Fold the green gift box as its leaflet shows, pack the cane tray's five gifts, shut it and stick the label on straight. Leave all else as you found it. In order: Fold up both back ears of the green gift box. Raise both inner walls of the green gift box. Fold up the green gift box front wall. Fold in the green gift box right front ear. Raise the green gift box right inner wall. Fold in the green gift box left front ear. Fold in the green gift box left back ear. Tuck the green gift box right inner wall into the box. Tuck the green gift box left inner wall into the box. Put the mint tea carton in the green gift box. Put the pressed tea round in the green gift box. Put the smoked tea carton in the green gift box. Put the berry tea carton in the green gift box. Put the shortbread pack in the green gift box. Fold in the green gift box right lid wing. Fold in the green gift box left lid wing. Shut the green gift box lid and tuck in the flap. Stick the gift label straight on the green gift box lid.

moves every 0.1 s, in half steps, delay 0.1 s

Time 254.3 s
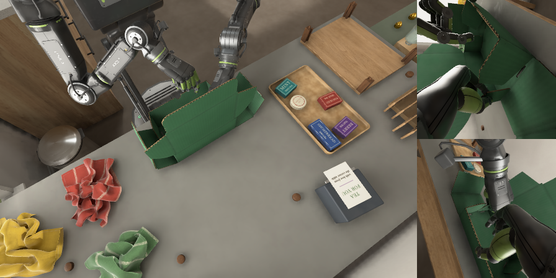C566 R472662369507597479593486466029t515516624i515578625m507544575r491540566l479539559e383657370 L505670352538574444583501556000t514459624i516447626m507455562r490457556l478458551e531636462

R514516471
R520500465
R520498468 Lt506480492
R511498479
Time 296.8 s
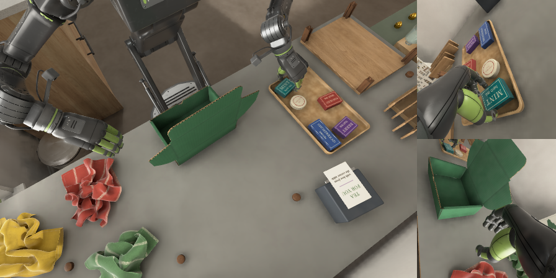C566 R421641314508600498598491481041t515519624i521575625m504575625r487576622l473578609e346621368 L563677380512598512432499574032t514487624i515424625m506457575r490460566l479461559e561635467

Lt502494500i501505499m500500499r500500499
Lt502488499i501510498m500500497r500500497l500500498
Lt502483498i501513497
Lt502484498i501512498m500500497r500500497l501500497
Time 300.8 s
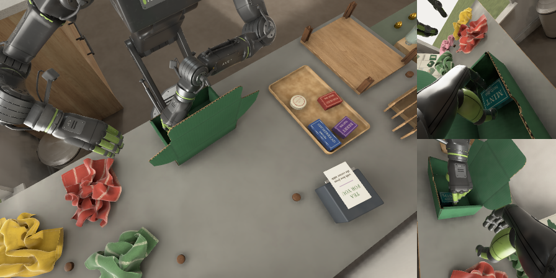C566 R421641314508600498598491481041t515519624i521575625m504575625r487576622l473578609e346621368 L462674338510599486582500557030t513485624i515426625m506455563r490457556l478459551e534640407

L501518503
L501506503
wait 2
Lt501492499i501507499
Lt500499500i500500501
Lt500502500i500498500
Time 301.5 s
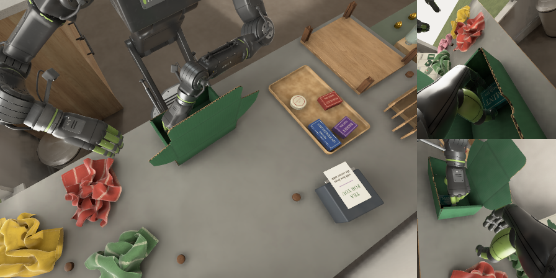C566 R421641314508600498598491481041t515519624i521575625m504575625r487576622l473578609e346621368 L462677338510598486582500557030t513486624i515426625m506455563r490457556l478459551e533642408

Lt500504500i500496500
Lt501506500i500492499m500501503r500501502l500501502
Lt502505500i500492500m500501506r500503503l500501504
Lt502501500i500495500r500502506l500501503
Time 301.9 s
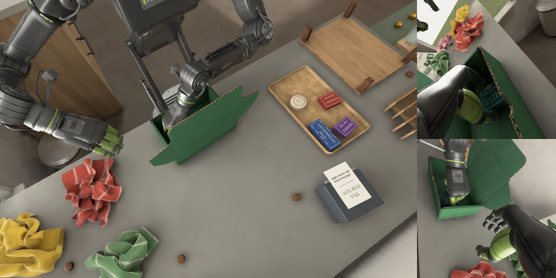C566 R421641314508600498598491481041t515519624i521575625m504575625r487576622l473578609e346621368 L462678338510599486582500557036t513489624i515421625m506455563r490457556l478459552e533642409

Li500499500m500500506r500501504l501501505
Lm500500505l501501504
Lm500501505r500500502l501501504
L502474501500498500500r500500502l500500502
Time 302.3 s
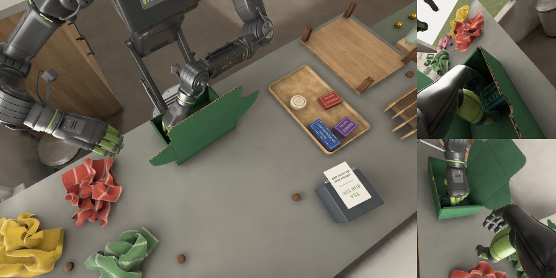C566 R421641314508600498598491481041t515519624i521575625m504575625r487576622l473578609e346621368 L462678338510599486582500557039t515491624i515416625m506456571r490460562l479461557e533642409

L502430501500492500500r500500502
L503400502500488500500r500500502l500500501
L510394506500486500500r500500502
L532408518500484500500r500500502
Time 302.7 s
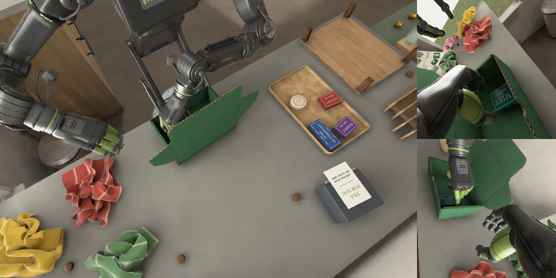C566 R421641314508600498598491481041t515519624i521575625m504575625r487576622l473578609e346621368 L463663338511598486579500562039t515490624i515416625m506457574r490460565l478461559e534637404

L560438533500484500500
L583464545500486500500
L594482550500486500500
L596494551501486498500
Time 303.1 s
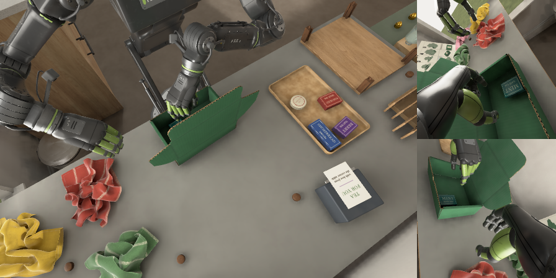C566 R421641314508600498598491481041t515519624i521575625m504575625r487576622l473578609e346621368 L474651344512598487572500569039t515490624i515416625m506457574r490460566l478461560e542636408

L596498551501488498500
L594496550500488500500
L594494550500488500500
L594496550501488498500
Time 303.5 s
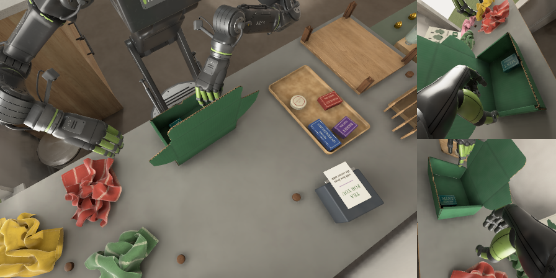C566 R421641314508600498598491481041t515519624i521575625m504575625r487576622l473578609e346621368 L495650354513598488565501576039t515490624i515416625m506457574r490460566l478461560e556635424

L596496551501488498500
L598496548500486500500
L598498543502486501500
L601502531503488499500t500507500i500493500
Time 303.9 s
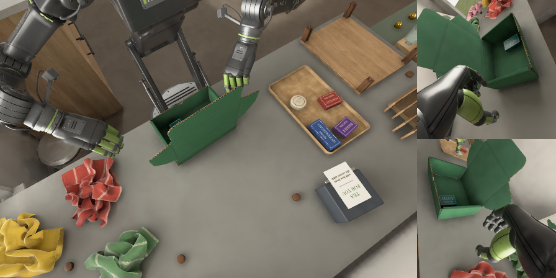C566 R421641314508600498598491481041t515519624i521575625m504575625r487576622l473578609e346621368 L518650366514598490556501583039t515490624i515416625m506457574r490460566l478461560e569627449

L604506516501488498500
L605512502500486500500
L604516492500486500500
L605518488500488500500
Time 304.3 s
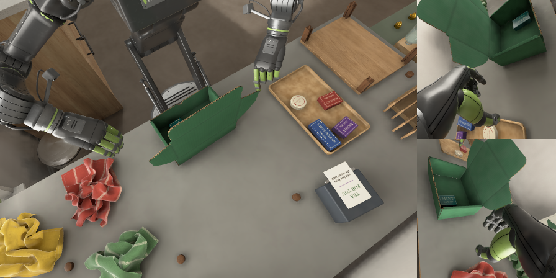C566 R421641314508600498598491481041t515519624i521575625m504575625r487576622l473578609e346621368 L538651368515599492549500587048t515497624i515410625m506457574r490460566l478461560e573621460

L604518485500488500500
L601516486498486499500
L593516488498488499500
L571512493501492498500
